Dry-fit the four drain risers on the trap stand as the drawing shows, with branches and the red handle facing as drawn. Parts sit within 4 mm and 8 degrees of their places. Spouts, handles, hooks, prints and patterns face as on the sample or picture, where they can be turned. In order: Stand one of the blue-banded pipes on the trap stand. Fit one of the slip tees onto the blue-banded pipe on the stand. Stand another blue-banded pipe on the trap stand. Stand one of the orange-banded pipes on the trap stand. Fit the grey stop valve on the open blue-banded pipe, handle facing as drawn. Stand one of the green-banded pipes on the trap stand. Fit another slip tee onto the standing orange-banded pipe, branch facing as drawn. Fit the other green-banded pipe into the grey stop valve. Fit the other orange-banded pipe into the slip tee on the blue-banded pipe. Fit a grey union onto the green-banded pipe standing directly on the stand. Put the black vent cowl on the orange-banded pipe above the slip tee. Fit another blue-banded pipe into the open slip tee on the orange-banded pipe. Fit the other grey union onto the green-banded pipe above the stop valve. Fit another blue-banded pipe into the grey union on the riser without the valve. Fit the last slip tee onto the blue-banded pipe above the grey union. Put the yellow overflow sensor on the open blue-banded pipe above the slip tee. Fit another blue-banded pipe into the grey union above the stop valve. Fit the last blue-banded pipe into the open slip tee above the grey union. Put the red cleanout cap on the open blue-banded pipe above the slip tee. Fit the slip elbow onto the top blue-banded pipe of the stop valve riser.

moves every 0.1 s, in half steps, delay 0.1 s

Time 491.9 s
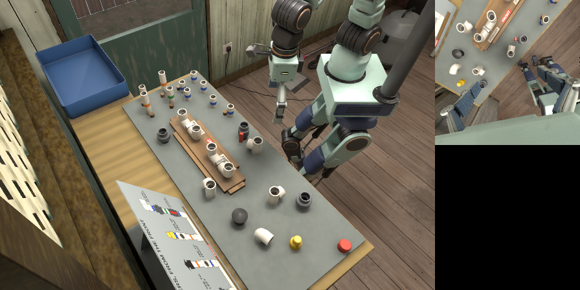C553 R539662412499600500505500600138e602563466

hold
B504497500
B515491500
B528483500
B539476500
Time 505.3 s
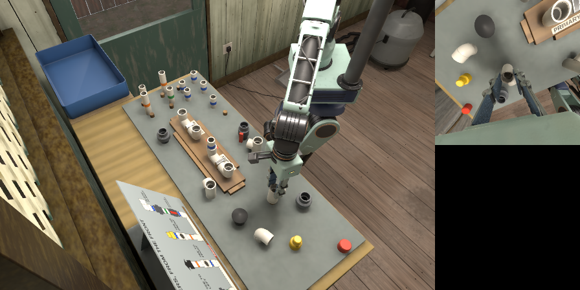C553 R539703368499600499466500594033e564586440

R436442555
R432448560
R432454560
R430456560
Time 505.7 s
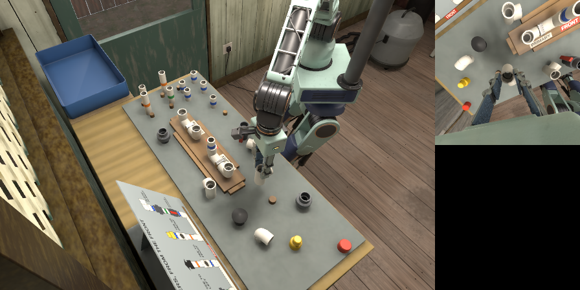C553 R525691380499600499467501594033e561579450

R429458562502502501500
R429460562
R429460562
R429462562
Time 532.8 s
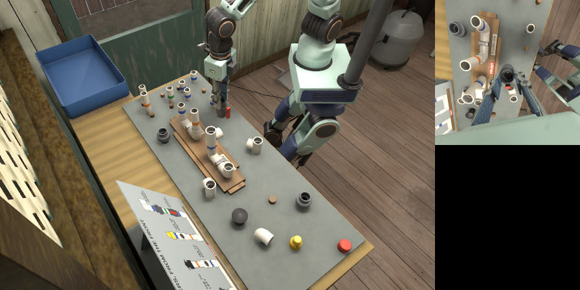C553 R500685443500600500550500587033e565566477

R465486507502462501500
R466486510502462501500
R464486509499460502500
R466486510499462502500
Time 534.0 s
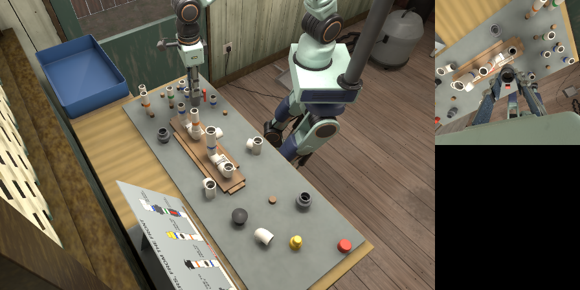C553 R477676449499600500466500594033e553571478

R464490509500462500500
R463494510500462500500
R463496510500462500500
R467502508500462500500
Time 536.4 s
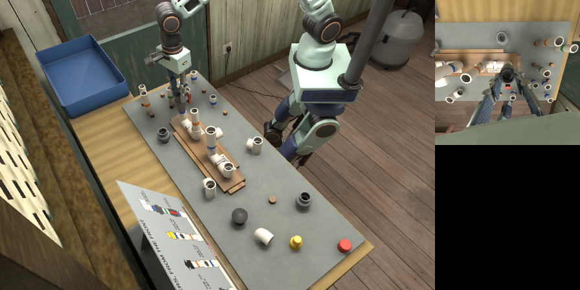C553 R464686452499600500426499567033e539579478

R503532500502502497500
hold
hold
R502514501
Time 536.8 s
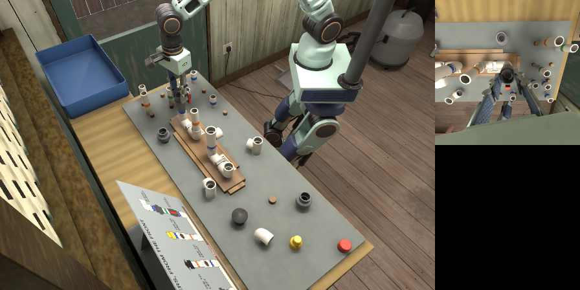C553 R464687452499600501426499568033e539579478

R502502501500500497525
R503500500
hold
hold
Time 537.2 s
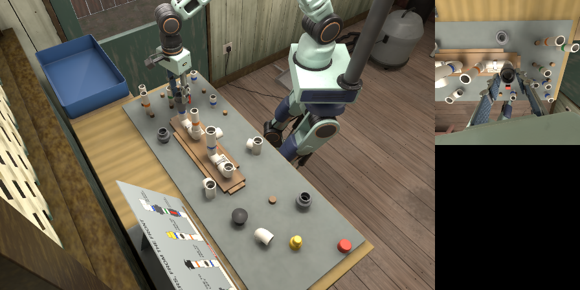C553 R465687452500600500426500568054e539579478

hold
hold
R499494502
R499470502
R497444505500500500488
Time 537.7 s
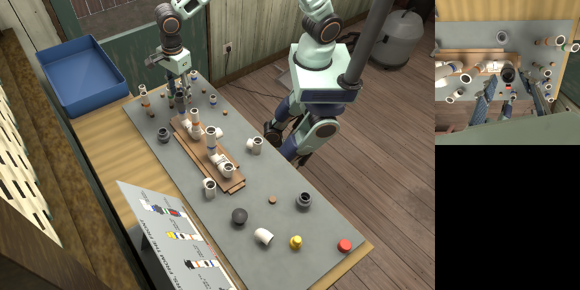C553 R464685452500600500426500568058e540578478

R474442523
R446458548
R427490564
R422516567
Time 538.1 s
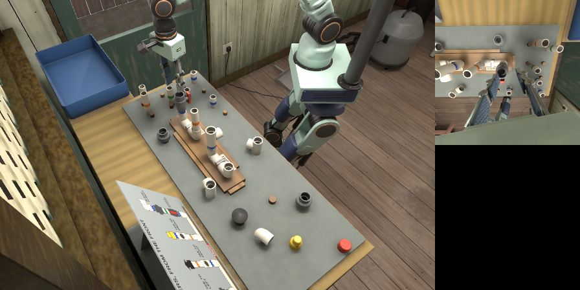C553 R457675459500600500426500568046e536580482

R422532567
R422538567502498501500
R425542567
R425544564
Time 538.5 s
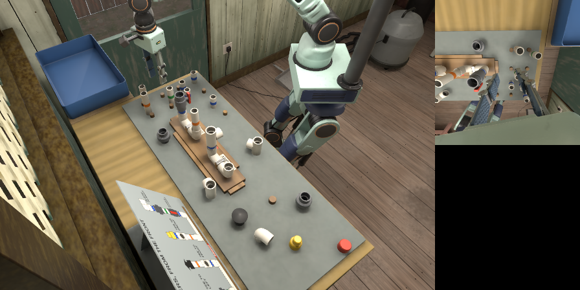C553 R440681474501600501426500567046e522593486

R426548565
R431550559
R447548546
R465542529
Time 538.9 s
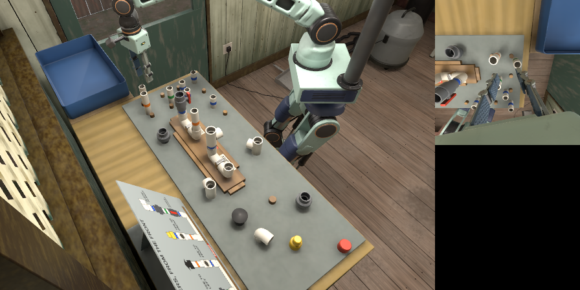C553 R425692487501600501426500567046e510610491

R482524514
hold
hold
hold
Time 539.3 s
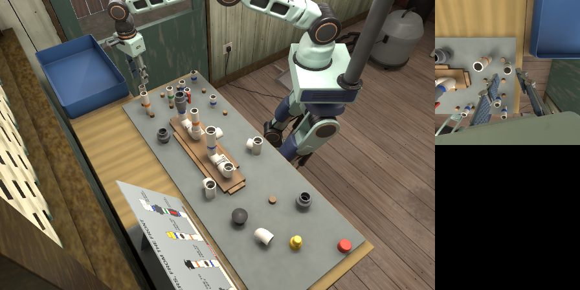C553 R422696490501600501426500567046e508614492

R500522497499500502500
R498544496
R498552499
R498544499
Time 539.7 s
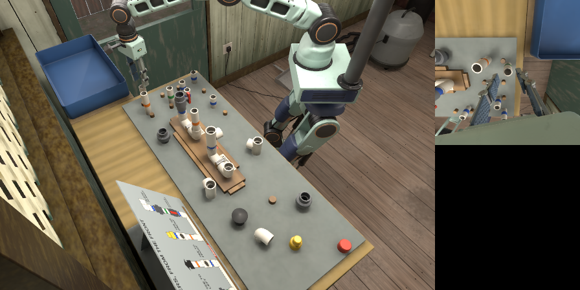C553 R422702489500600501426499567046e508616492

R500534500
R500524500
hold
R500502500
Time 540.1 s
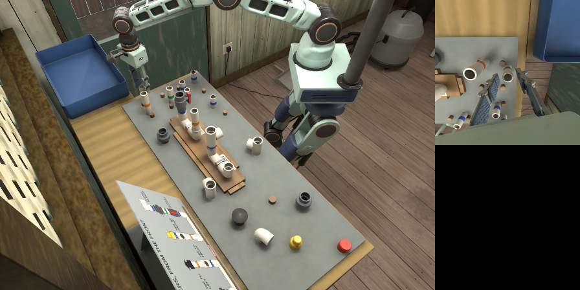C553 R422709489500600501426499567046e507618492

R500500500500500500460
R500500500500500500460
R500500500500500500460
R500500500500500500466
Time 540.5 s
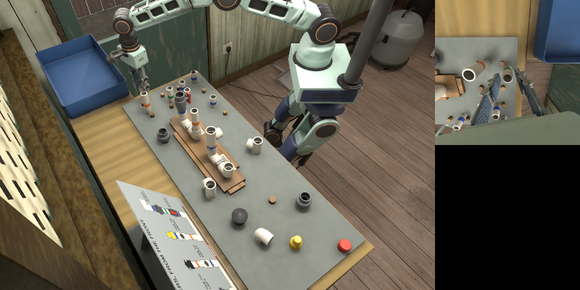C553 R422709489500600501426499567034e507618492

hold
hold
hold
hold
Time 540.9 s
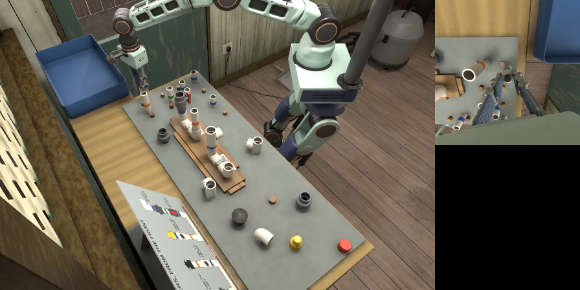C553 R422709489500600501426499567025e507618492

R500470500500498500500
R501436498
R506408492499494502500
R513402485500492500500
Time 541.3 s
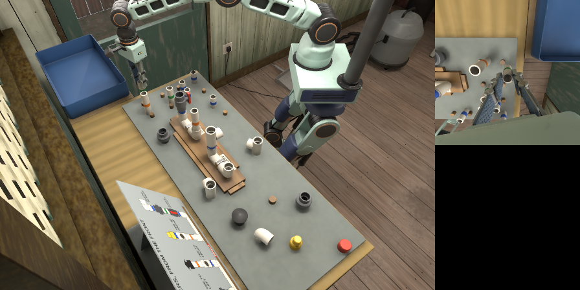C553 R422697489499600500424499565025e509613492

R523402475501490498500
R532406462501490498500
R542416451500490500500
R548426443498492499500
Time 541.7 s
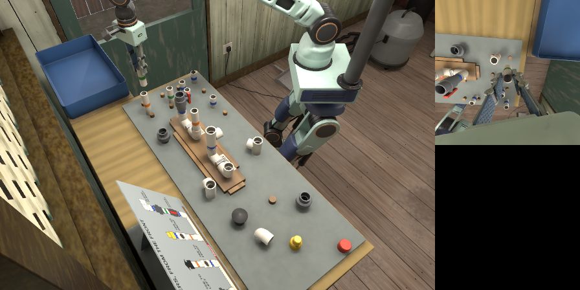C553 R429677481499600501420498560025e517600489

R555436436500492497500
R559444432501490498500e548448468
R561452428500490500500e551450467
R564458425498490499500
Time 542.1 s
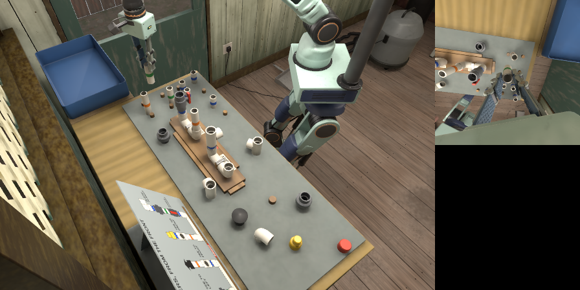C553 R441664466498600500416498554025e528588483

R565466423500490497500
R566470422501492498500
R566474422500492500500
R567476420498490499500
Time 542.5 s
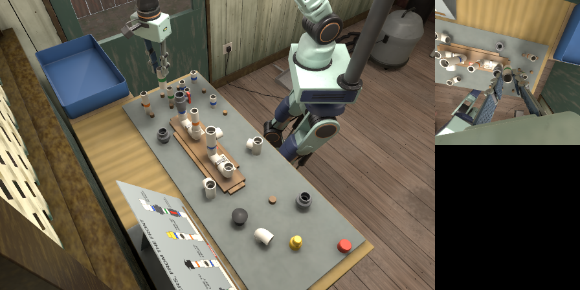C553 R455658449499600500412498548025e538580478

R567480420500490497500
R567484417501490498500
R568488419500490500500
R570490420498490499500
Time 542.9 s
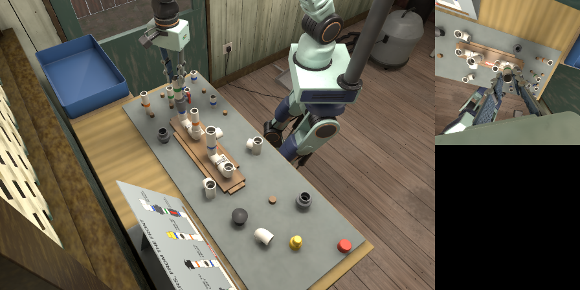C553 R470654432499600501409499541025e546575474

R568494419498492499500
R568500419500492500500
R568504419500490500500
R567510420498490499500
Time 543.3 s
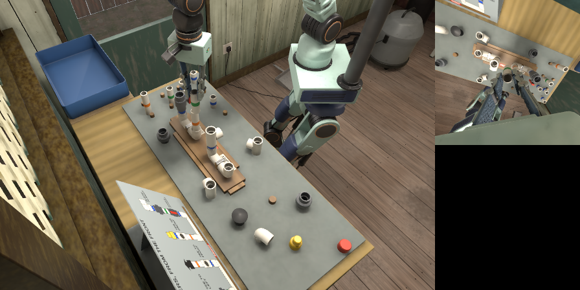C553 R483654416499600500407498536025e551574471

R566522422498490499500
R565536423498490499500
R558550429500492500500
R552562438500492500500
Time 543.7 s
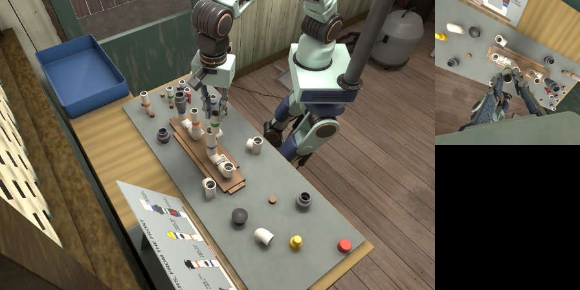C553 R497660400499600500404499529025e554574465

R542580451498490499500
R529588467498490499500
R516580482498492499500
R507562490500494500500
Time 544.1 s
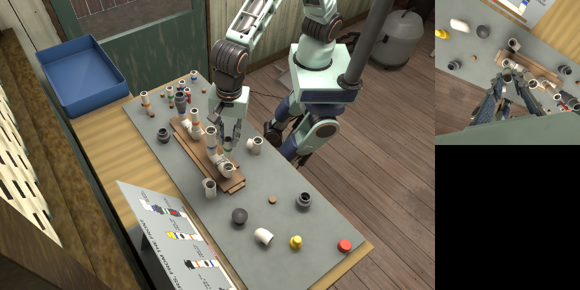C553 R505677390499600500403499522025e553578458

R502534497
hold
hold
hold
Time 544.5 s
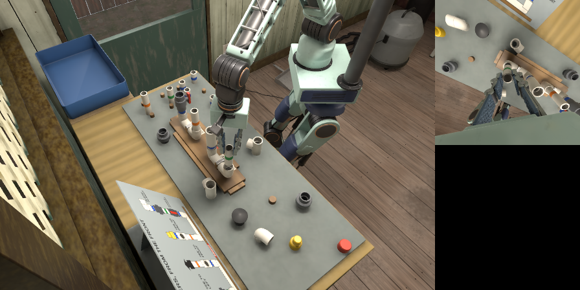C553 R505683389499600500402499520025e551580456

R499514502
R500526503
R500526500
R500516500
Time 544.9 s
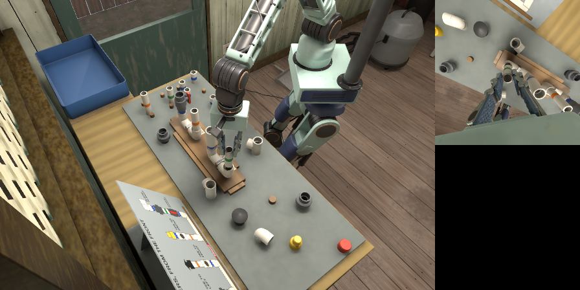C553 R505687389499600500402499520025e550581455

R500514500
R500516500
R500516500
R502518501
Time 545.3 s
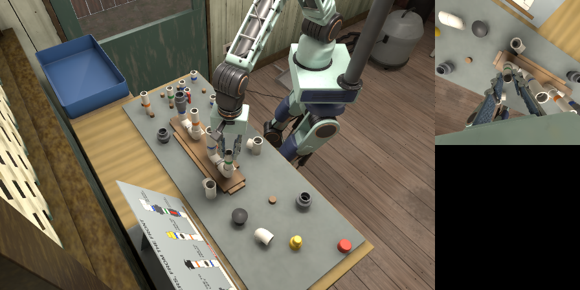C553 R505689389499600500402499520025e550582455

R502524501
R500526500500500500500
R499530502
R500534503
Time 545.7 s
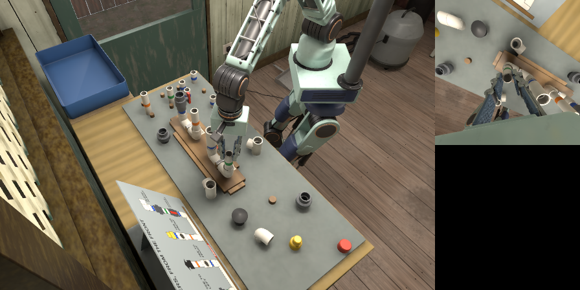C553 R505692389499600499402499520025e549583454

R500536503
R502534501
R500528503
hold
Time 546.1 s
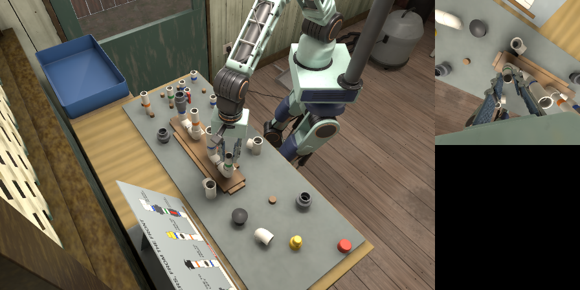C553 R505694389499600499402499520025e549583454

hold
R500514503
R500502503501500498520
R500500503
hold
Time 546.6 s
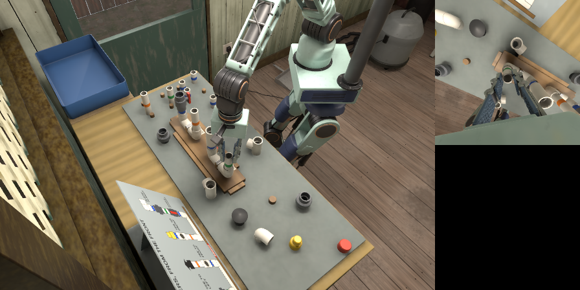C553 R505694389499600499402499521028e549583454

hold
R501496498500500500512
R500474500
R495450497500498500500
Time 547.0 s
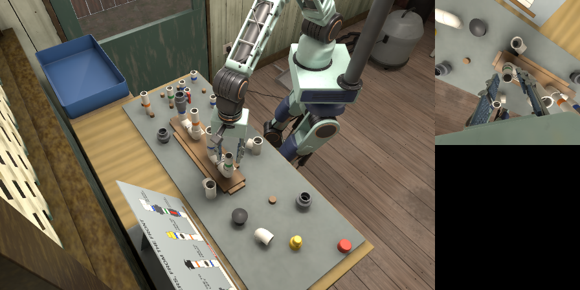C553 R505694390499600499402499520051e549583454

R478440479500488500500
R458450460502480501500
R442482446503476500500
R440516442500476500500
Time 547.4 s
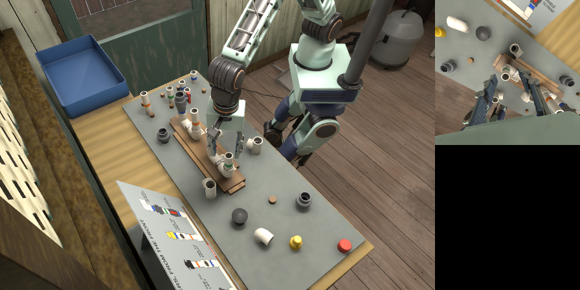C553 R499682384499600500401499511058e546587451

R454554455500476500500
R471576472499478502500
R486576485499482502500
R493558495499486502500
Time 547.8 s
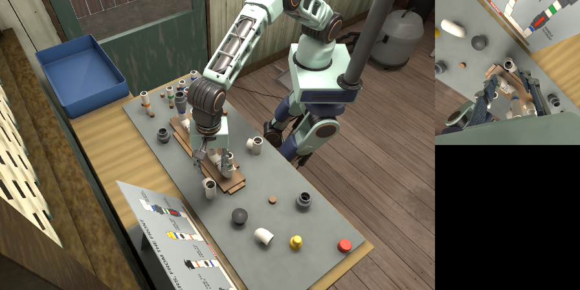C553 R490693375500600500400500494058e538599444

R498530499
R500510500
hold
hold
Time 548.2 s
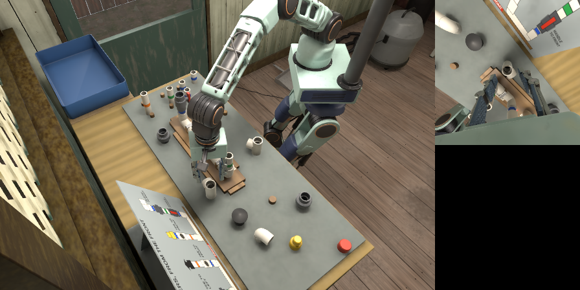C553 R490699375499600500401499489058e537601443

R500522500
R500544500
R500550500
R498540499498502499500
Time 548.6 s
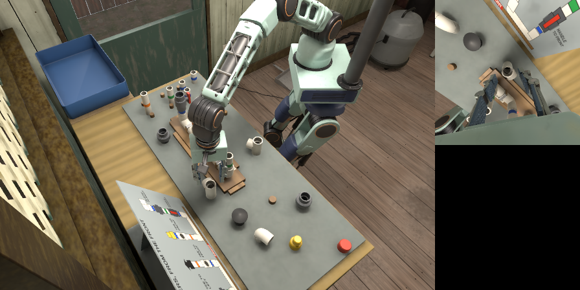C553 R490705375499600500401499489058e536604442

R500526500
R500518500500500500500
R500508500
hold
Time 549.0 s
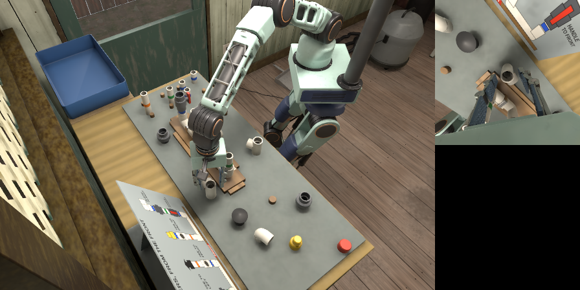C553 R490710375500600500401500489058e535605441

hold
R500500500500500500460
R500500500500500500460
R500500500500500500460
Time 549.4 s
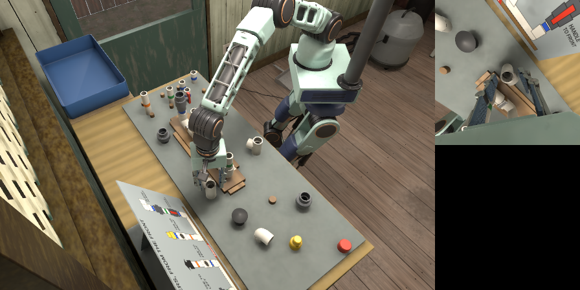C553 R490710375499600500401499489048e535605441

R500500500500500500460
R500500500500500500465
hold
hold
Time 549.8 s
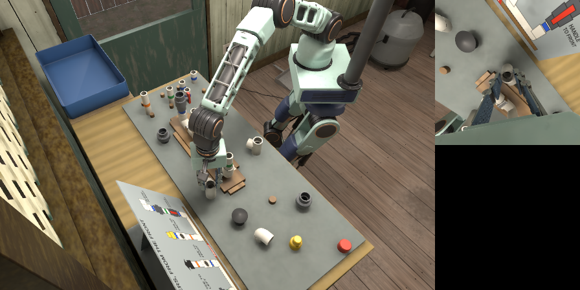C553 R490710375499600500401499489033e535605441

hold
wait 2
R500472500500504500500
R500444500500510500500
R500424503500520500500
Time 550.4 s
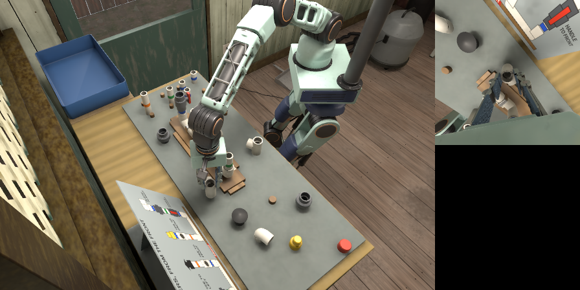C553 R490705375499600500400499493033e536603443

R501420506500530500500
R497418510500536500500
R497420515501536498500
R495422521501536498500
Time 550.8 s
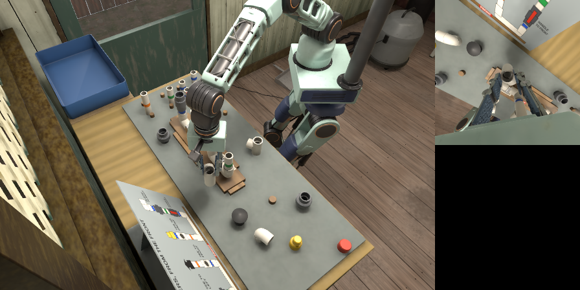C553 R490687377499600500402499518033e540596446

R493426527501536498500
R492430536500536500500
R490436545500536500500
R488442555501536498500
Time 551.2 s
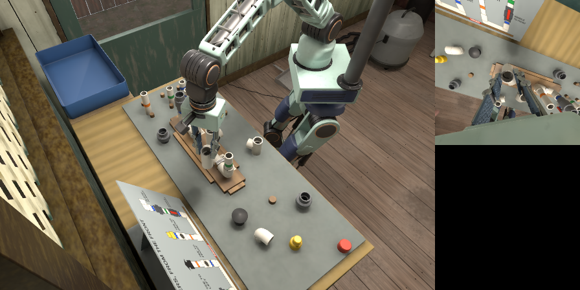C553 R488672385499600499410500544033e544588451

R487450559501536498500
R484462567500536500500
R485470573502536501500
R484478577501536498500e519470531
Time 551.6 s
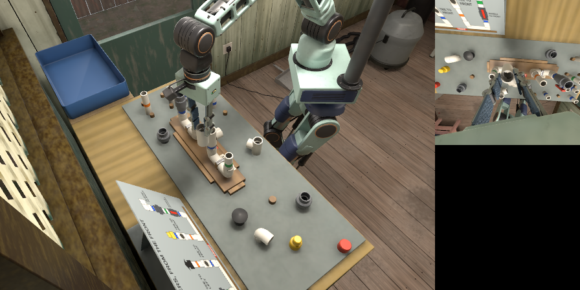C553 R485663399499600499425500567033e548580460

R481484578501536498500
R482488576501534498500
R483490579502536501500
R482492580502536501500
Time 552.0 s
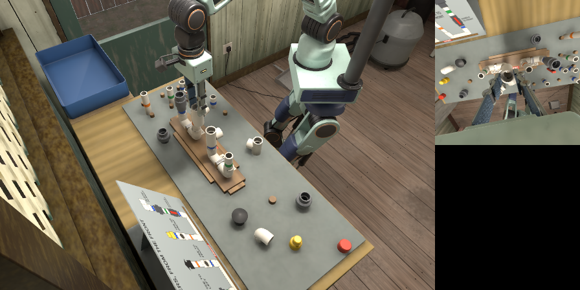C553 R482660414500600500443500582033e550576465

R484496577501534498500
R485508566501532498500
R488516551500526500500
R493512527502514501500
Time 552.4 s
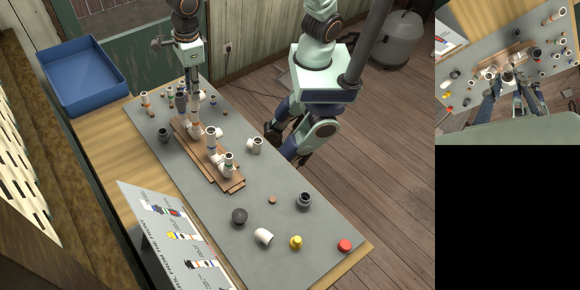C553 R478661429500600500465500594033e553573471

R499504509
hold
R501500498500500500500
R500502500
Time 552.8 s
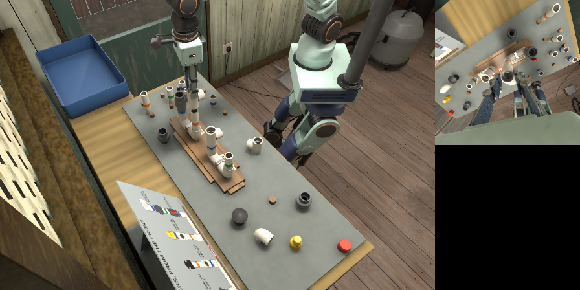C553 R478662432500600500469500595033e553572472

R500514500
R500528500
R501526498
R501518498
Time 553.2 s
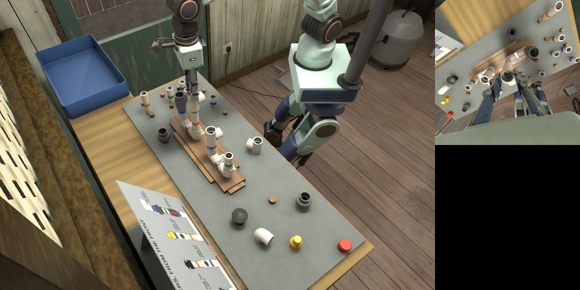C553 R478666431500600500469500595033e552573472

R500514500
R500516500
R500516500
R500520500
